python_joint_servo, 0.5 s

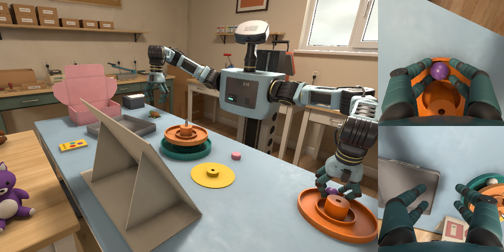R joints 133 49 -118 96 -64 89 105, 490 -237 169, 9 4 -100, -44 90 0, 52, tips 19 -34 131, 19 34 131, -19 34 131, -19 -34 131. L joints 122 78 -127 73 -79 100 103, 398 546 28, -23 -8 -97, -34 94 0, 29, tips 18 22 131, 19 -23 130, -19 -23 131, -19 23 131. Torso joints 539. Base. Camera 1081 628 438, -64 -67 -37, -73 68 2
right.servo_j([2.330, 0.855, -2.057, 1.674, -1.116, 1.547, 1.835])
right.gripper.move(0.052)
right.move_thumb(0.019, -0.034, 0.131)
right.move_index(0.019, 0.034, 0.131)
right.move_middle(-0.019, 0.034, 0.131)
right.move_ring(-0.019, -0.034, 0.131)
left.servo_j([2.137, 1.353, -2.220, 1.276, -1.381, 1.751, 1.799])
left.gripper.move(0.029)
left.move_thumb(0.018, 0.022, 0.131)
left.move_index(0.019, -0.023, 0.130)
left.move_middle(-0.019, -0.023, 0.131)
left.move_ring(-0.019, 0.023, 0.131)
torso.move(0.539)
base.move(0.000, 0.000, 0.000)

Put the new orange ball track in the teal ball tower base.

left.servo_j([2.136, 1.355, -2.221, 1.279, -1.382, 1.748, 1.800])
left.gripper.move(0.018)
left.move_thumb(0.018, 0.018, 0.129)
left.move_index(0.019, -0.017, 0.129)
left.move_middle(-0.019, -0.015, 0.129)
left.move_ring(-0.019, 0.015, 0.129)
